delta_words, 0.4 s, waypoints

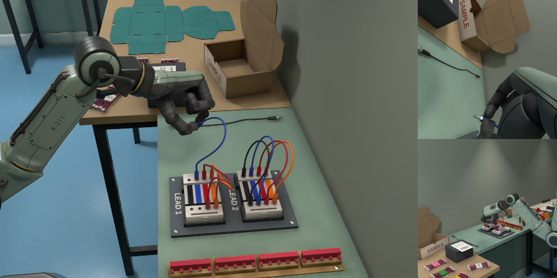R -13 518 669, 51 83 -23, 57 -13 81, 0, tips 22 44 129, 25 65 131, 8 54 76, -13 52 67. Base. Camera 633, 0 64 77, 100 -1 0

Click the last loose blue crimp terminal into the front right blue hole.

R left 29 down 9 near 68 tipnear 4 ccw 14 tipright 6t501508496i501491495m500500500r500500500 B500500500
